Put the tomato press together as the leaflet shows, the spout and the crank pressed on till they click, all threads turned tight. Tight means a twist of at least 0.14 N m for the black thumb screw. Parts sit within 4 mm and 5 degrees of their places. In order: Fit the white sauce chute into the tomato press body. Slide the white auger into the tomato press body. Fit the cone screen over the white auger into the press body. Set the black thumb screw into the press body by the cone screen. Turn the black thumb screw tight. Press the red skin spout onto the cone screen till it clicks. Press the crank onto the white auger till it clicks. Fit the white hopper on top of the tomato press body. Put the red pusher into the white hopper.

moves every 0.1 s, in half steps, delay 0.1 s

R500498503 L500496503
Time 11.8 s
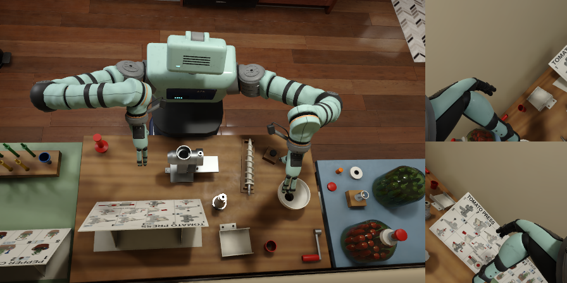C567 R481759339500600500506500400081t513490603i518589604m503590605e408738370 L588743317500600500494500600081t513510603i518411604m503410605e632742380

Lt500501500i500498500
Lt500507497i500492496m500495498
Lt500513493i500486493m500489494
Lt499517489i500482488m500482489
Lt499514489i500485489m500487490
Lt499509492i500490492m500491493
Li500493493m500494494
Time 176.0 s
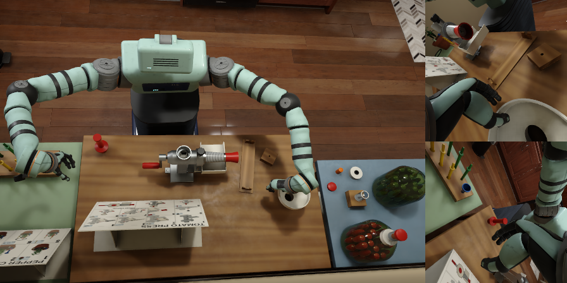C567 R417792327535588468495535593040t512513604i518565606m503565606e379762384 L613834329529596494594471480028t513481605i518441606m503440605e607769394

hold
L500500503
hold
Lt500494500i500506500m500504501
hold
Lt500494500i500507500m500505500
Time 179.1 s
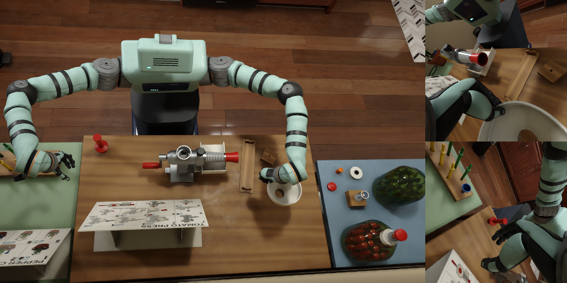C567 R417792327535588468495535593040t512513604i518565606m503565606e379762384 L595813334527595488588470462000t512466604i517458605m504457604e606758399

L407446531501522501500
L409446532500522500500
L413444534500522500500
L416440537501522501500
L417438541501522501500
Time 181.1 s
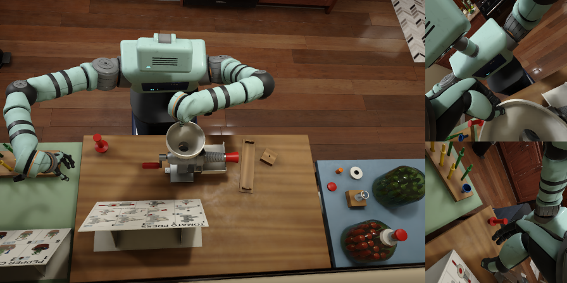C567 R416792327536588468495535593040t512513604i518565606m503565606e379762384 L509772369510596473533471410000t512466604i515458605m504458604e573735392

L500512503
L500504503
L501502501
L503504503500502500500
L503504503
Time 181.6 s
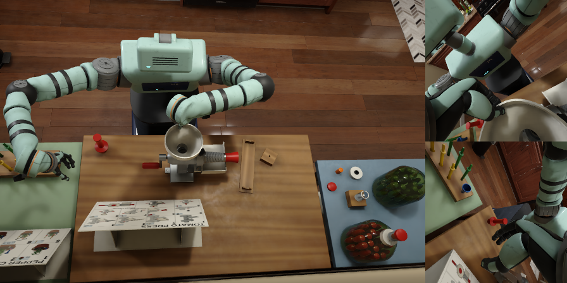C567 R416792327536588468495536593040t512513604i518565606m503565606e379762384 L508775369509596472531471410000t512466604i515458605m504458604e573736390

hold
hold
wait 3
L504498501
L506498503
hold
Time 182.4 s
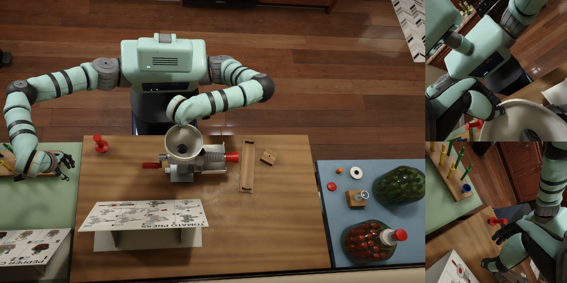C567 R416792327536588468495535593040t512513604i518565606m503565606e379762384 L509776369509596472530471409000t512466604i515458605m504458604e573737390

hold
hold
L503504506501500496500
L506512506506500492500
L506514506504500493500
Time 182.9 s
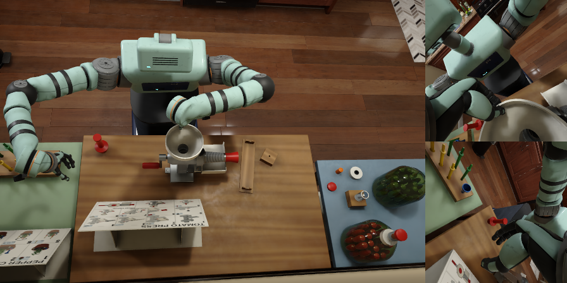C567 R416792327536588468495536593040t512513604i518565606m503565606e379762384 L509777369511596474530471409000t512466604i515458605m504458604e573737390

L504514504503500497500
L504512504501500499500
L503512503t506480491i501515493m500504498
L503516503
L503518503
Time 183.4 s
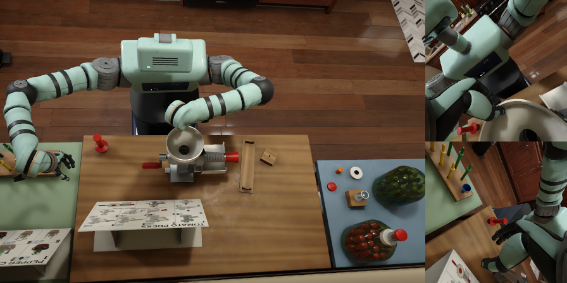C567 R416792327536588468495535593040t512513604i518565606m503565606e379762384 L510782369514596476529473408000t512466604i516458605m504457604e573738388

L501516501i500513494m500503498
L500514503
L501510504
L503504503
Lt506480491i499512495
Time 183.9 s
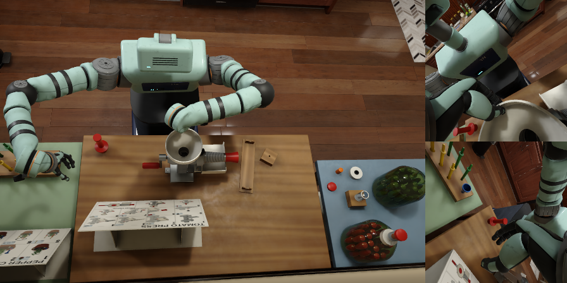C567 R416792327536588468495535593040t512513604i518565606m503565606e379762384 L510786369514596476529473408000t512466604i518458605m504457604e574740387

hold
hold
Lt503490496i502508497m500502499
R503498506t500498500i500502500m500502500 L501494504t501500500i502501500m500500501
R502506523503502497500t500497500i500504500m500503500 L497474508t501501500i501499500m500499500
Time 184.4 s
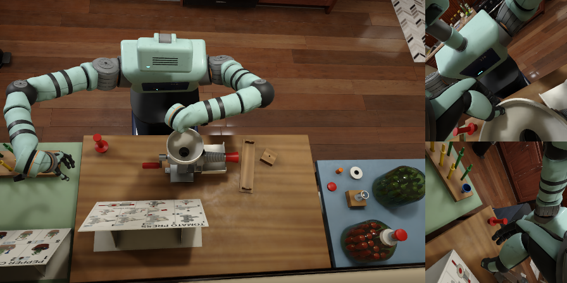C567 R416792327536588468495535593040t512513604i518565606m503565606e379762384 L510786369514596476529473408000t512467604i516458605m503457604e574740387

R503516544507504493500 L500450514t501501500i500498500m500498500
R501526568513508488500 L524448519t500501500i500497500m500497500
R503534586517510486500 L555460517t500501499i500495500m500496500e538488533
R507540593519510485500 L583478514t501507499i500483500m500491500
R508544595520510483500 L602494513t501512499i501479498m500489501
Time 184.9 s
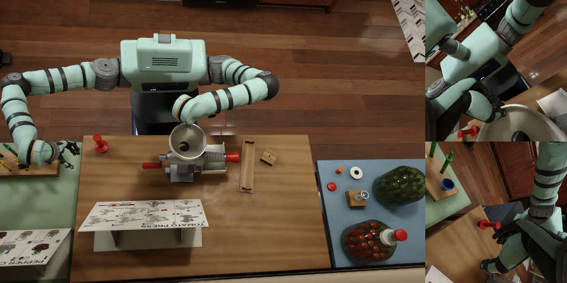C567 R417801346543587476506524597046t512511604i518569606m503568606e369767398 L520776373514596476529473408006t512471604i516454606m503452604e582737395

R508544595520510483500 L600504512t501510500i501485498
R507546593520510483500 L589508512t500505500i501495499
R505544584519510485500 L566506511t500500501m500498500
R507538574517508486500 L545506507
R507532554513506490500 L525504503t500499500m500499500
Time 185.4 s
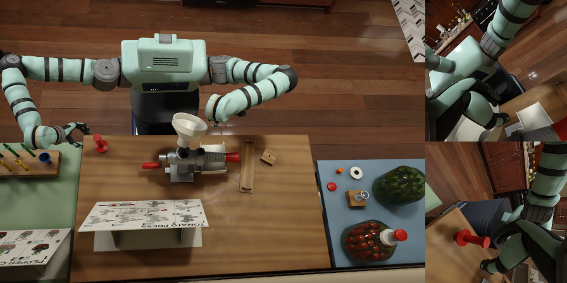C567 R419813370553583486517506598046t512511604i518569606m503568606e363769417 L541778375513596476529473408025t513480605i517441605m503443605e597742404

R506524535510504493500 L511500503
R505514520 L507498502i500501500
R504506510501500499500 L507498502
L507500504
R503500503501500499500 L507500504
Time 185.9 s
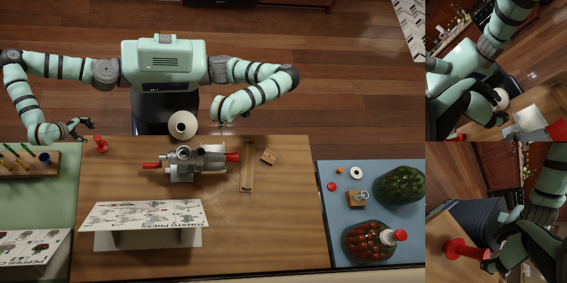C567 R420818375556582488519501598046t512511604i518569606m503568606e362770420 L543778375514596476529473408024t513479604i517442605m503443605e598743405

R504502504
hold
hold
R503498503
hold
